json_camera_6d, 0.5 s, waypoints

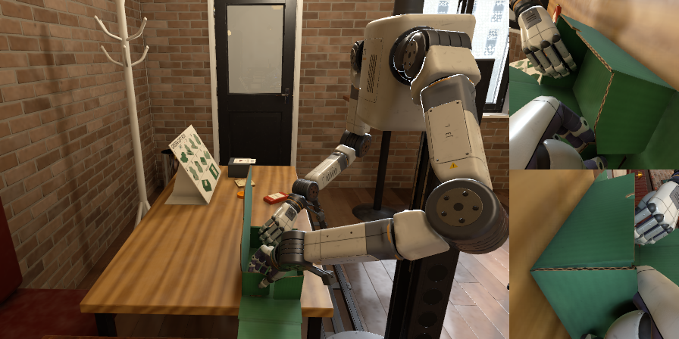R 41 238 1093, -69 69 22, -9 23 -97, 4, tips 13 35 123, 22 53 124, 4 55 123, -12 57 121, -27 58 109. L 19 297 872, -51 78 37, -17 33 -93, 0, tips 15 -43 123, 20 -55 125, 4 -54 124, -13 -51 122, -28 -52 109. Base. Camera 1413, 0 -95 -33
{"right": {"position": [0.041, 0.238, 1.093], "rotation": [0.715, 0.692, 0.099, -0.087, 0.228, -0.970], "gripper": 0.004, "thumb": [0.013, 0.035, 0.123], "index": [0.022, 0.053, 0.124], "middle": [0.004, 0.055, 0.123], "ring": [-0.012, 0.057, 0.121], "little": [-0.027, 0.058, 0.109]}, "left": {"position": [0.019, 0.297, 0.872], "rotation": [0.844, 0.536, 0.035, -0.169, 0.326, -0.930], "gripper": 0.000, "thumb": [0.015, -0.043, 0.123], "index": [0.020, -0.055, 0.125], "middle": [0.004, -0.054, 0.124], "ring": [-0.013, -0.051, 0.122], "little": [-0.028, -0.052, 0.109]}, "base": [0.000, 0.000, 0.000]}

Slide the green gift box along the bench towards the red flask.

{"right": {"position": [0.040, 0.239, 1.094], "rotation": [0.695, 0.711, 0.106, -0.077, 0.220, -0.972], "gripper": 0.000, "thumb": [0.018, 0.065, 0.110], "index": [0.020, 0.042, 0.119], "middle": [0.004, 0.050, 0.121], "ring": [-0.012, 0.053, 0.120], "little": [-0.027, 0.054, 0.109]}, "left": {"position": [0.019, 0.299, 0.873], "rotation": [0.845, 0.534, 0.033, -0.169, 0.325, -0.931], "gripper": 0.000, "thumb": [0.017, -0.068, 0.110], "index": [0.020, -0.034, 0.115], "middle": [0.004, -0.049, 0.122], "ring": [-0.013, -0.050, 0.121], "little": [-0.028, -0.052, 0.109]}, "base": [-0.001, -0.053, 0.000]}
